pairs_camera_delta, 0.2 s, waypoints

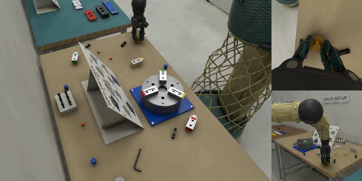R 16 -365 1352, -1 65 76, -90 32 -28, 38. Base. Camera 832, 1 -65 -76

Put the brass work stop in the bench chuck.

position x=+1 y=+1 z=+0 grip=-38 | base forward=+0 left=+0 turn_left=+0.0
